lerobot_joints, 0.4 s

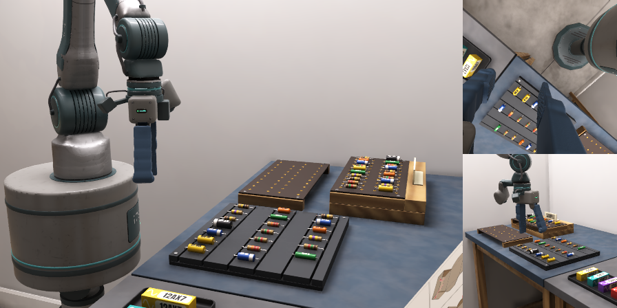R joints 58 11 118 0 51 -60, 259 -367 149, 0 1 -100, -4 100 1, 74. Torso joints 161. Camera 392 -1283 394, 3 97 -23, 100 -3 -1
{"j1.pos": 58.2, "j2.pos": 11.4, "j3.pos": 118.4, "j4.pos": 0.1, "j5.pos": 50.6, "j6.pos": -60.3, "grip.pos": 82, "t1.pos": 161.0}

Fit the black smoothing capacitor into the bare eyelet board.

{"j1.pos": 50.6, "j2.pos": 11.6, "j3.pos": 116.2, "j4.pos": 0.6, "j5.pos": 54.8, "j6.pos": -77.3, "grip.pos": 64, "t1.pos": 161.0}
